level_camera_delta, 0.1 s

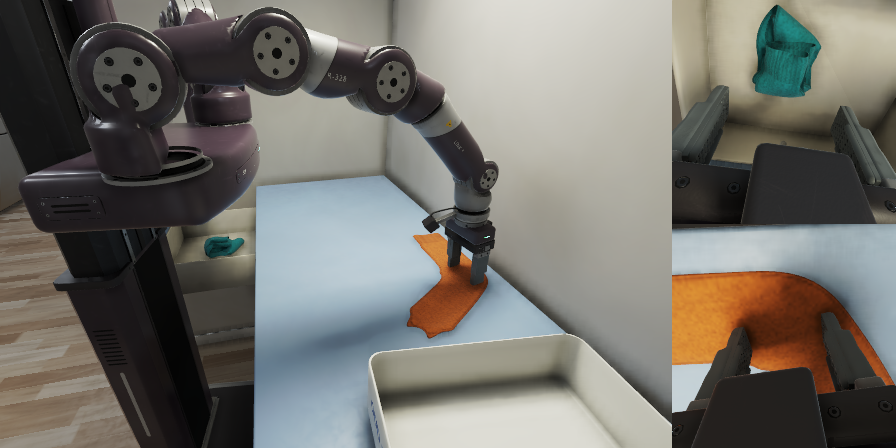R 279 416 610, 8 100 3, 35 0 -93, 64. L -407 404 1003, 0 100 0, 20 0 -98, 94. Base. Camera 1236, -1 44 90, 100 2 0

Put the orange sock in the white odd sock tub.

R500504500500500500500 L500500500500500500501 B500500500
